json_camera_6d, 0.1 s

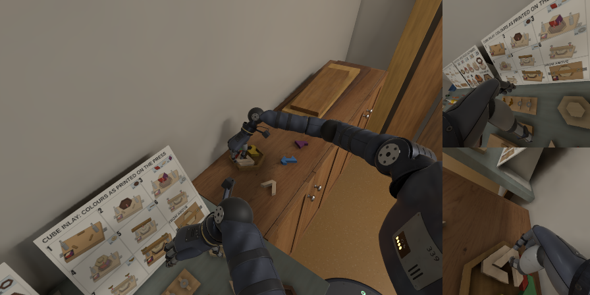R 81 55 1124, 8 74 66, -88 36 -30, 5, tips 15 33 124, 16 62 125, 7 45 63, -10 43 56, -22 42 50. L -63 264 609, 8 74 66, 99 1 -13, 96, tips 15 12 123, 21 -106 124, 4 -106 125, -13 -107 122, -28 -104 102. Camera 1651, -8 -74 -66
{"right": {"position": [0.081, 0.055, 1.124], "rotation": [0.467, 0.559, -0.685, -0.880, 0.364, -0.304], "gripper": 0.005, "thumb": [0.015, 0.033, 0.124], "index": [0.016, 0.062, 0.125], "middle": [0.007, 0.045, 0.063], "ring": [-0.010, 0.043, 0.056], "little": [-0.022, 0.042, 0.050]}, "left": {"position": [-0.063, 0.264, 0.609], "rotation": [0.100, -0.669, 0.737, 0.992, 0.008, -0.127], "gripper": 0.096, "thumb": [0.015, 0.012, 0.123], "index": [0.021, -0.106, 0.124], "middle": [0.004, -0.106, 0.125], "ring": [-0.013, -0.107, 0.122], "little": [-0.028, -0.104, 0.102]}}

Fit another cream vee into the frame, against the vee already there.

{"right": {"position": [0.081, 0.056, 1.124], "rotation": [0.471, 0.558, -0.683, -0.879, 0.366, -0.307], "gripper": 0.000, "thumb": [0.017, 0.045, 0.121], "index": [0.018, 0.050, 0.122], "middle": [0.007, 0.045, 0.063], "ring": [-0.010, 0.043, 0.056], "little": [-0.022, 0.042, 0.050]}, "left": {"position": [-0.063, 0.264, 0.609], "rotation": [0.100, -0.669, 0.737, 0.992, 0.008, -0.127], "gripper": 0.096, "thumb": [0.015, 0.012, 0.123], "index": [0.021, -0.106, 0.124], "middle": [0.004, -0.106, 0.125], "ring": [-0.013, -0.107, 0.122], "little": [-0.028, -0.104, 0.102]}}
